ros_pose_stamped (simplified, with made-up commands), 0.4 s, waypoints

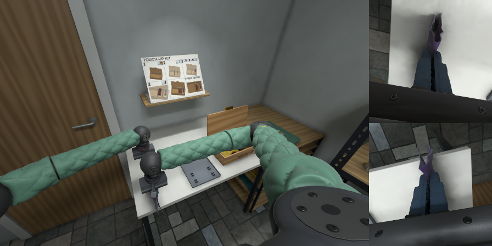R 543 -175 130, 1 4 -100, 18 98 4, 3. L 744 -212 129, 0 5 -100, -18 -98 -5, 2. Base. Head -35 32. Camera 139 -57 782, 69 -48 -54, -57 -82 0
right_pose: {position: {x: 0.5427, y: -0.1754, z: 0.1301}, orientation: {x: 0.090, y: 0.996, z: 0.021, w: 0.002}}
right_gripper: {position: 0.0026}
left_pose: {position: {x: 0.7438, y: -0.2119, z: 0.1295}, orientation: {x: -0.996, y: 0.090, z: 0.000, w: 0.024}}
left_gripper: {position: 0.0023}
base: {forward: 0.0000, left: 0.0000, turn_left: 0.000}
head: {pan: -0.611, tilt: 0.560}

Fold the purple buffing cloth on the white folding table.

right_pose: {position: {x: 0.5364, y: -0.1995, z: 0.1115}, orientation: {x: 0.090, y: 0.995, z: 0.051, w: 0.005}}
right_gripper: {position: 0.0057}
left_pose: {position: {x: 0.7379, y: -0.2364, z: 0.1116}, orientation: {x: -0.995, y: 0.087, z: -0.003, w: 0.049}}
left_gripper: {position: 0.0006}
base: {forward: 0.0000, left: 0.0000, turn_left: -0.001}
head: {pan: -0.609, tilt: 0.560}
